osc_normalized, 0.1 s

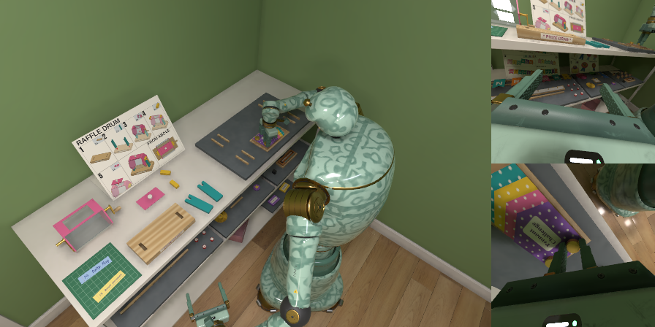R 405 -234 56, 0 0 -100, -77 63 0, 24. L 283 505 -25, 77 -64 -7, -64 -77 -4, 110. Base. Camera 10 786 1132, 29 -59 -75, -87 -49 4

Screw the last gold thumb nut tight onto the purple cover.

[0.000, 0.000, 0.000, -0.001, -0.001, 0.338, 0.35, 0.000, 0.000, 0.000, 0.000, 0.000, 0.000, -1.00, 0.000, 0.000, 0.000]
